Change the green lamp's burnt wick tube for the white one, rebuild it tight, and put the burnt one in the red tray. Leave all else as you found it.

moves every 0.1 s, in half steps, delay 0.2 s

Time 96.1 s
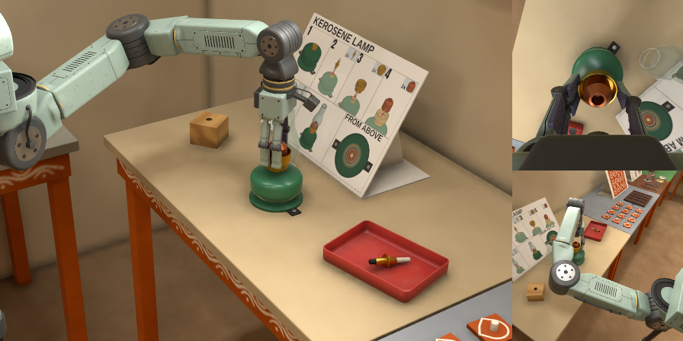C529 R514709641500600500537500593058e436665683

R500498500500612500500
R500498500500612500500
R500498500500616500500e498498501
R500498500500614500500e496486499
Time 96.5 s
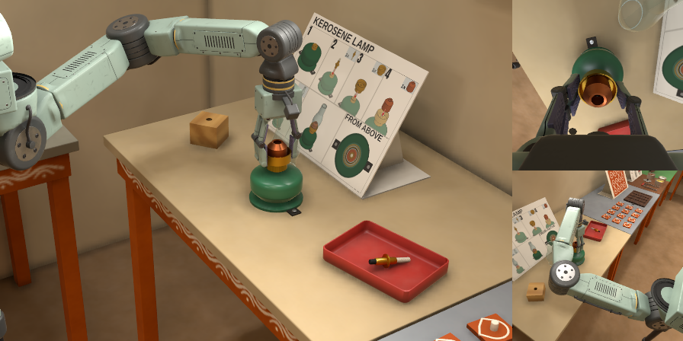C529 R514709641500600500597500526058e436665683

R500498500500616500500
R500498500500614500500
R500498500500616500500e497492499
R500498500500614500500
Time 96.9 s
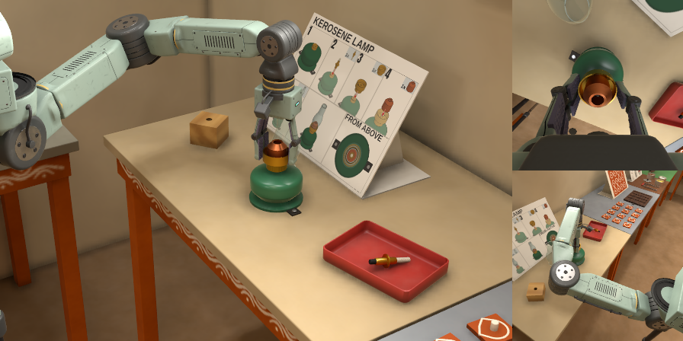C529 R514709641500600500589500455058e436665683

R500498500500612500500
R500498500500616500500
R500498500500606500500
R500498500500568500500
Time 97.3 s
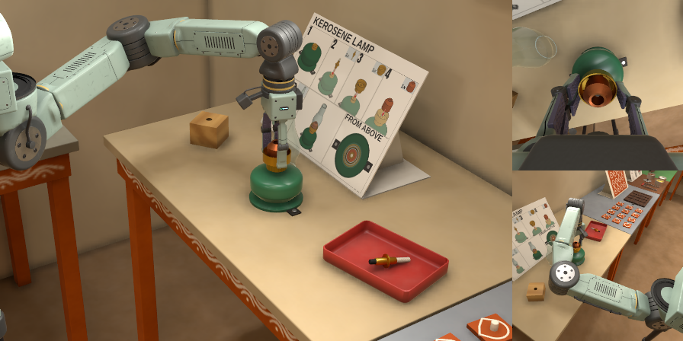C529 R514709641500600500526500404058e436665683

R500498500500526500500
hold
hold
hold
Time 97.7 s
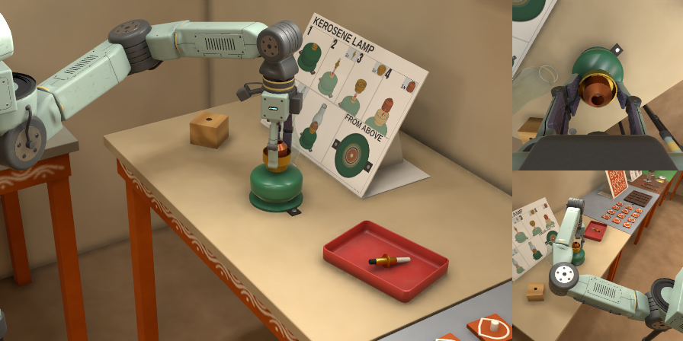C529 R514709641500600500476500403058e437668683

hold
R500496500
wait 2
R500496500500498500510
R500498500500492500509
R500498500500476500500
R500502500500456500500
R500502500500432500500
R498500501500412500500
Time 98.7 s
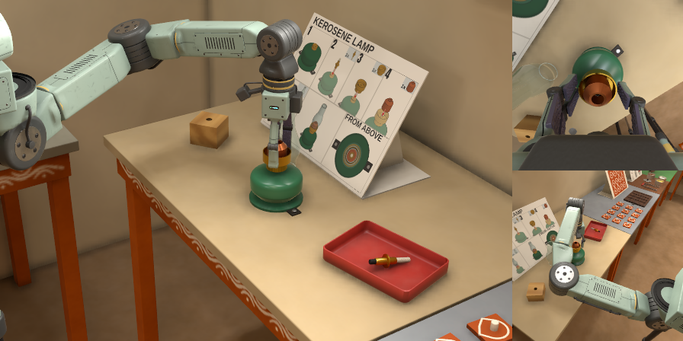C529 R514708641500600500484500401067e437667683

R500500500500400500500
R500500500500400500500
R500500500500400500500e491478499
R501500502500398500500
